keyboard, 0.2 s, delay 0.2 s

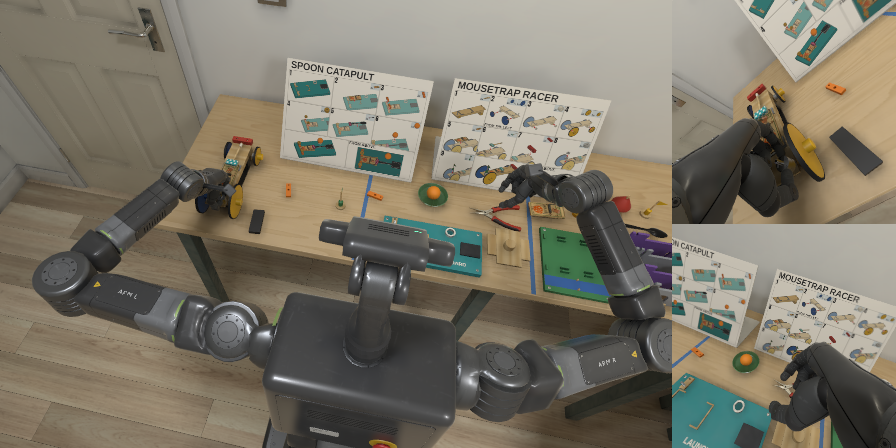R 424 814 633, -40 91 8, 19 0 98, 19, tips 15 23 124, 15 71 126, 6 43 74, -10 41 66, -22 40 59. L -294 950 711, 0 100 -1, -20 -1 -98, 9, tips 18 -30 107, 19 -62 108, 7 -45 62, -10 -43 56, -22 -42 51. Base. Camera 1023, 2 83 56, 100 -2 0

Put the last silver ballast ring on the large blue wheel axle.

R> x1 L> thumb 0 4 1 index 0 -5 1
